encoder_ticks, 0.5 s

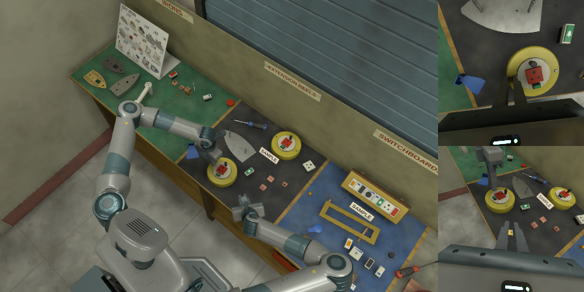R joints 88 31 -116 131 -156 47 74, 517 28 133, 40 58 -71, 82 -57 -1, 12. L joints 83 49 -104 107 -100 73 61, 565 285 55, 0 -1 -100, 3 -100 1, 12. Torso joints 771. Camera 105 -362 1657, 30 38 -88, 71 -70 -6
3050,2403,724,3536,273,2586,2885,12,2990,2610,866,3261,905,2873,2742,12,771

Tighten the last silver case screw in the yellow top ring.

3050,2403,724,3536,273,2586,2885,12,2989,2611,866,3261,906,2873,2747,0,771
